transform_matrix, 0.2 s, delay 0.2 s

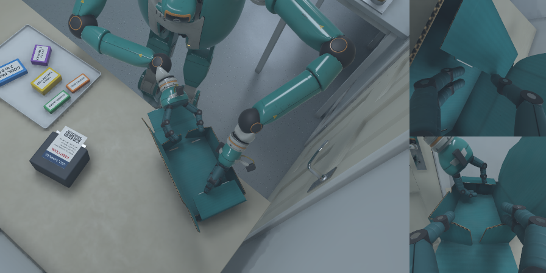R 483 190 935, 68 69 -23, 73 -68 12, 78, tips 0 -48 145, 12 46 147, -12 49 146. L 606 316 918, 63 -14 -76, 75 -16 65, 43, tips 0 31 145, 12 -29 147, -12 -29 146. Base. Camera 992 248 1963, -45 0 -89, -34 93 17
right matrix: 0.073 0.726 0.684 0.483 0.250 -0.677 0.692 0.190 0.965 0.121 -0.231 0.935; gripper: 0.078; thumb: 0.000 -0.048 0.145; index: 0.012 0.046 0.147; middle: -0.012 0.049 0.146
left matrix: 0.208 0.747 0.631 0.606 0.978 -0.156 -0.138 0.316 -0.005 0.646 -0.763 0.918; gripper: 0.043; thumb: 0.000 0.031 0.145; index: 0.012 -0.029 0.147; middle: -0.012 -0.029 0.146
base: 0.000 0.000 0.000

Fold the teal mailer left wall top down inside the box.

right matrix: 0.075 0.726 0.684 0.483 0.254 -0.677 0.690 0.190 0.964 0.122 -0.235 0.931; gripper: 0.060; thumb: 0.000 -0.039 0.145; index: 0.012 0.041 0.146; middle: -0.012 0.041 0.146
left matrix: 0.209 0.747 0.631 0.606 0.978 -0.156 -0.139 0.316 -0.005 0.646 -0.763 0.918; gripper: 0.042; thumb: 0.000 0.030 0.145; middle: -0.012 -0.029 0.147
